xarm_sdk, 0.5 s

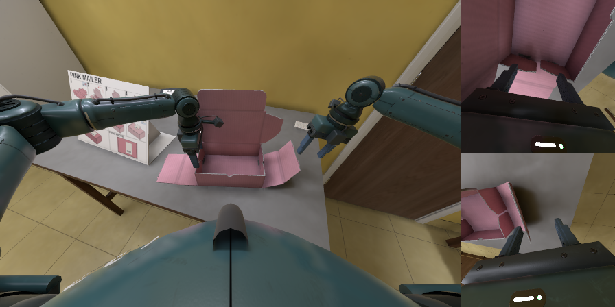R 447 -264 973, 0 21 -98, -4 -98 -21, 65. L 478 118 923, 1 0 -100, -100 2 -1, 79. Base. Head 0 48. Camera 105 -1 1342, 67 0 -74, 0 -100 0
right.set_servo_cartesian([447.2, -263.5, 973.3, -167.9, 0.4, -2.4])
right.set_gripper_position(499)
left.set_servo_cartesian([478.3, 118.4, 923.4, -179.5, -0.2, -90.9])
left.set_gripper_position(614)
base.move(0.0, 0.0, 0.0)
head.move(0.0, 47.9)

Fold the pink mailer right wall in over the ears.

right.set_servo_cartesian([450.6, -236.4, 931.0, -159.3, 0.8, -2.2])
right.set_gripper_position(547)
left.set_servo_cartesian([478.4, 119.9, 909.4, -180.3, 0.1, -90.7])
left.set_gripper_position(618)
base.move(0.0, 0.1, 0.0)
